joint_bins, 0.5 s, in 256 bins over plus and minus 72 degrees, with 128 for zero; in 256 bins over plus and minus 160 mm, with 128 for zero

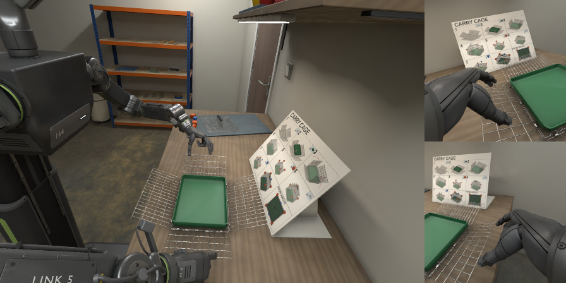R joints 109 67 -148 102 26 9 114, 513 -271 940, 1 67 -74, 100 -1 0, 51, tips 13 -4 105, 13 83 105, 5 37 63, -8 34 55, -18 33 50. L joints 8 48 -22 118 42 -47 49, 495 182 930, 13 -53 -84, -99 -3 -13, 74, tips 12 4 104, 20 -83 105, 6 -83 105, -9 -34 56, -18 -33 50. Torso joints 770. Base. Camera 525 -568 1409, 2 87 -49, 100 1 6

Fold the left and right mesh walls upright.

128 128 128 128 128 128 128 164 128 128 128 128 128 128 128 128 128 128 128 128 128 128 128 137 137 129 103 184 129 90 235 128 128 128 128 128 128 128 128 128 128 128 128 128 128 128 128 128 128 128
